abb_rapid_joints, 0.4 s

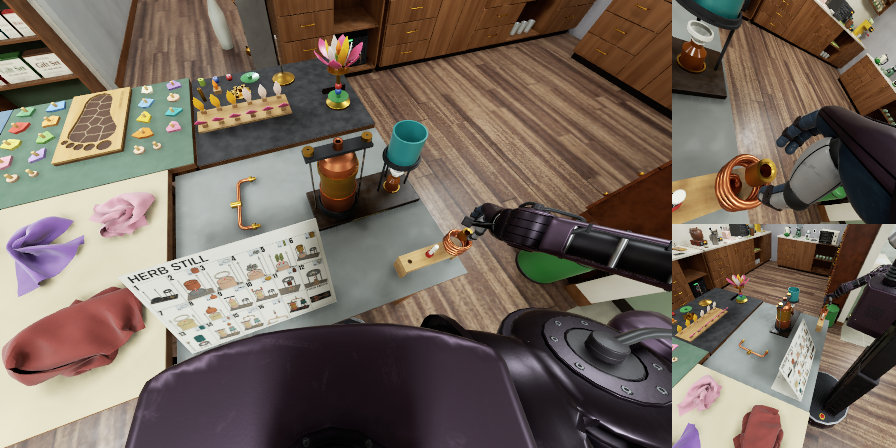R joints 54 93 -90 130 23 -58 96, 352 -375 205, 0 1 -100, 87 -50 0, 43, tips 12 11 105, 19 67 105, 5 68 105, -9 34 55, -18 33 50. Torso joints 773. Base. Camera 114 -8 715, 47 -3 -88, -7 -100 0
MoveAbsJ [54.2,93.2,-90.4,130.3,23.2,-57.6,95.5], vmax, fine, tool0;
g_MoveTo 43.5;
Set_thumb [12.3,11.4,104.5];
Set_index [19.5,67.4,105.2];
Set_middle [5.5,67.7,105.1];
Set_ring [-8.5,34.3,55.2];
Set_little [-17.9,32.8,50.0];
Set_torso [772.8];
Set_base [0.0,0.0,0.0];

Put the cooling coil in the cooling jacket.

MoveAbsJ [54.3,93.0,-90.3,129.8,23.6,-57.4,95.1], vmax, fine, tool0;
g_MoveTo 43.4;
Set_thumb [12.3,11.3,104.5];
Set_ring [-8.5,34.3,55.4];
Set_little [-17.6,32.6,49.4];
Set_base [-0.1,0.1,0.0];
